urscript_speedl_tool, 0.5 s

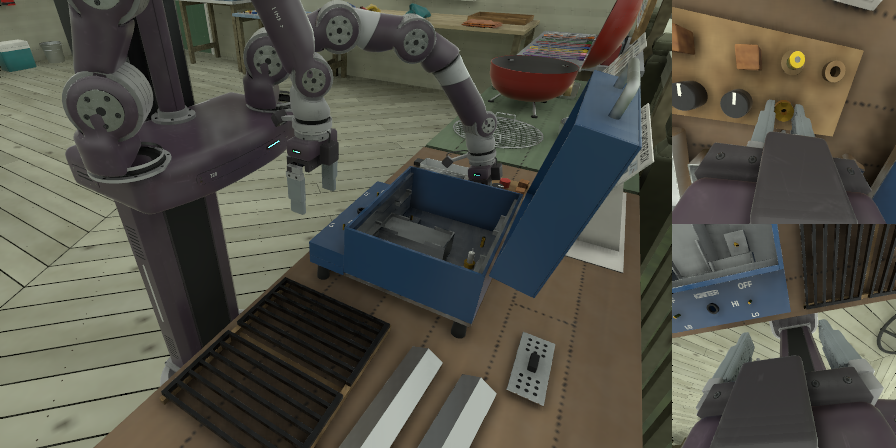R -42 387 670, 0 100 0, -53 0 -85, 94. L 404 565 924, 22 97 -14, -53 0 -85, 27. Base. Camera 594, 0 56 83, 100 0 0

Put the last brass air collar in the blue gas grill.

speedl(in_tool([0.000, 0.000, 0.000, 0.00, 0.00, 0.00]), a=5) # right
rq_move(0) # right
speedl(in_tool([0.047, 0.088, -0.142, 0.00, 0.01, 0.00]), a=5) # left
rq_move(209) # left
set_base([0.000, 0.000, 0.000])
